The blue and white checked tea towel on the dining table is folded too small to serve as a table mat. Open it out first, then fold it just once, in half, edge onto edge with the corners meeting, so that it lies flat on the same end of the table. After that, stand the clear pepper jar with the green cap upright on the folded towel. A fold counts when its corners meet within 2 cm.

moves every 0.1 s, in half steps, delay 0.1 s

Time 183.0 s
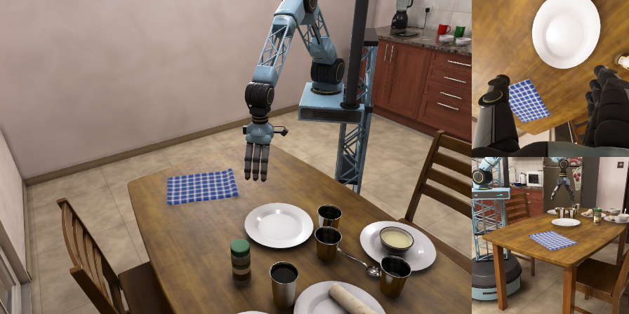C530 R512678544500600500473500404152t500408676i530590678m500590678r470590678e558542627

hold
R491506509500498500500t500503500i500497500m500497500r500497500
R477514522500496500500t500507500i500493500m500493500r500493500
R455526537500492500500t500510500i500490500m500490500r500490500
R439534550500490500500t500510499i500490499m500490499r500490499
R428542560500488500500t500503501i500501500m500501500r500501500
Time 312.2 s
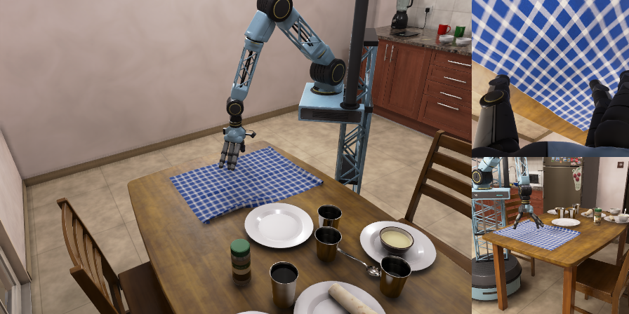C530 R482724633496600501470500405152t500407676i530624657m500590678r470624658e534550640

R424498417501460504500
R424500417499460504500e484534472
R424502417499460504500
R424504417499460506500
R423508419497460507500
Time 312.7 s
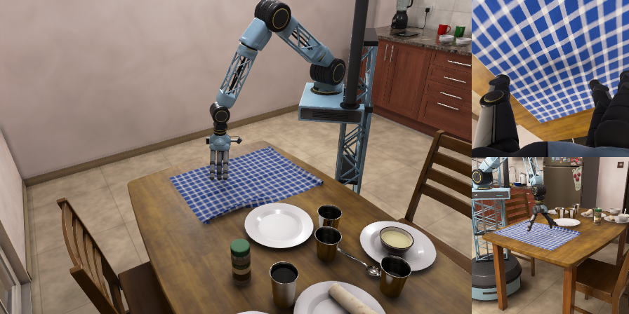C530 R463724612493600500505500400152t500407676i530624657m500590678r470624658e530559632

R421510421497458507500
R423510421497458505500
R423510421497458507500
R421510421497462507500e464560487
R423512423497466505500
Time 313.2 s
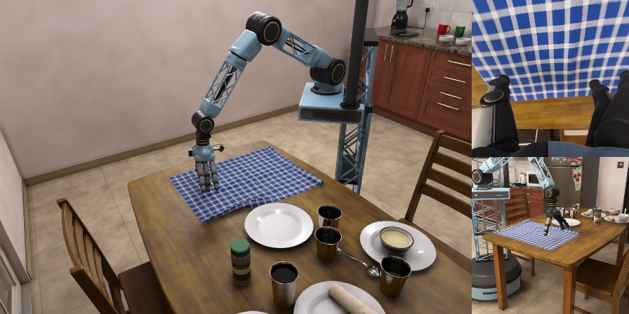C530 R443726592490599495540500408152t500407676i530624657m500590678r470624658e520572630

R431522434499476504500
R444532452
R465536471
R482534487
R494532499
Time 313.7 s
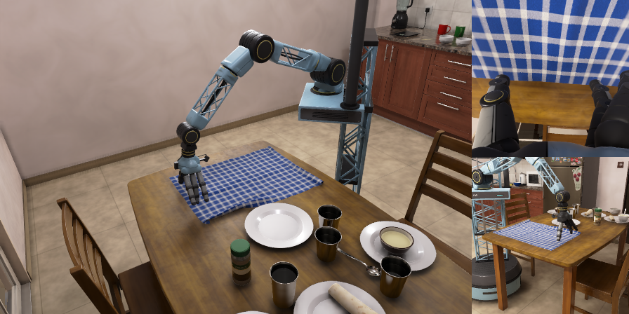C530 R431734581490599494550500413152t500407676i530624657m500590678r470624658e514587627

R498530500
R500520500
hold
hold
hold
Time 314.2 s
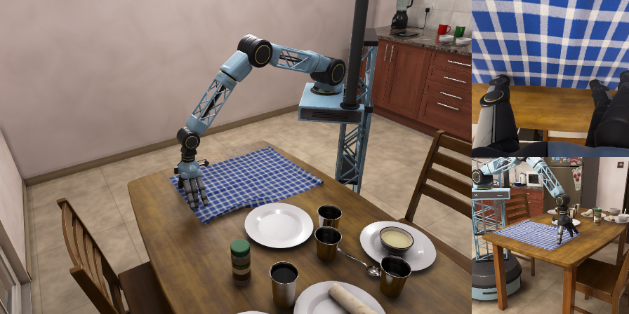C530 R430738581489599494550500413152t500407676i530624657m500590678r470624658e513590626

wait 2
R502502500
R500504500
R500506500
R500506502
R500500500
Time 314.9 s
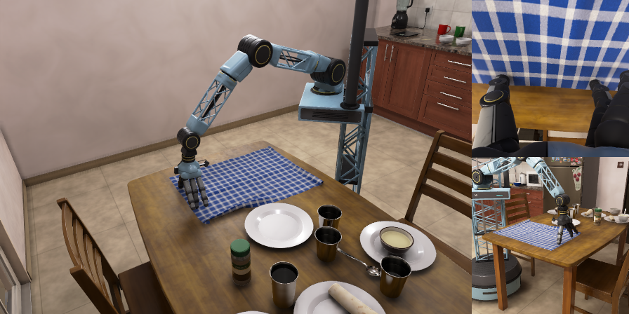C530 R430738580489599494550500413152t500407676i530624657m500590678r470624658e513590626

Rt500500499
hold
hold
hold
hold
Rt500501501
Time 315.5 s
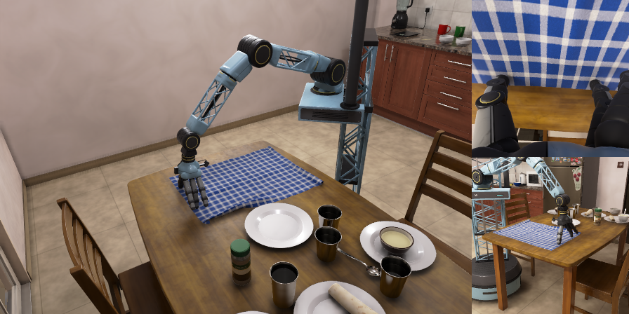C530 R430738580489599494550500413152t500407675i530624657m500590678r470624658e512590626

R500502502
R500504502
R500506502
Rm500500501
R490504498
R477504494
R460504490
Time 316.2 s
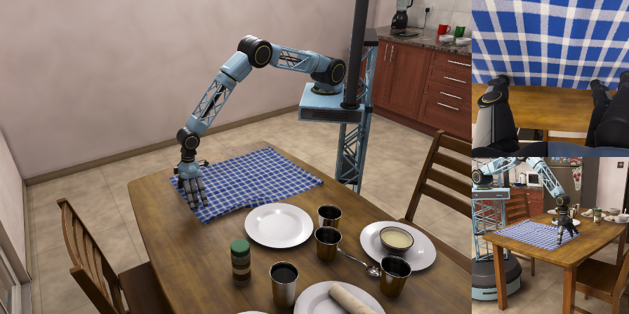C530 R428738580489599494550500413152t500407676i530624657m500592678r470624658e512592626

R449502488
R445502484m500498500
R445500484
R445500486
R443498487
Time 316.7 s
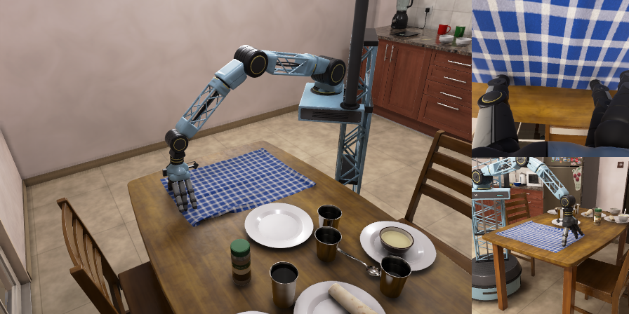C530 R416738576489599494550500413152t500407676i530624657m500590678r470624658e507603627

R449498488
R455500487
R470500492
hold
R498498500m500501500
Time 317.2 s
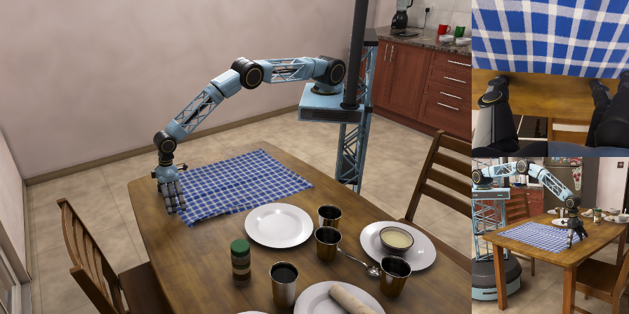C530 R407738574490599494550500413152t500408676i530624657m500590678r470624658e503614628

hold
hold
R502478502t500502500m500497500
R507456505t500506500m500493500
R524446512500502500500t500509500m500491500
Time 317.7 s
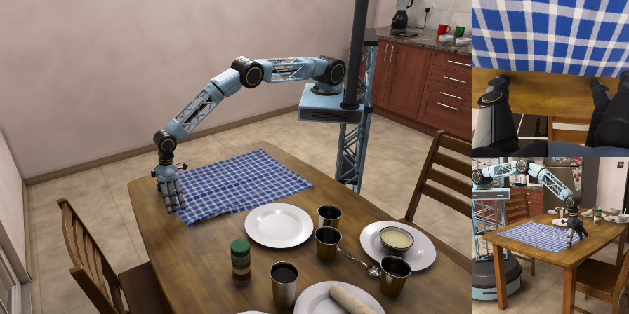C530 R407734574489599494550500413152t500410676i530624657m500587678r470624658e504610628

R546456523500506500500t500510500m500490500
R568470536500518500500t500510500m500490500
R584478544500528500500t500509500m500490500
R597484552500534498500t500507499m500490499
R603484551500536498500t500506499m500489499e562408484
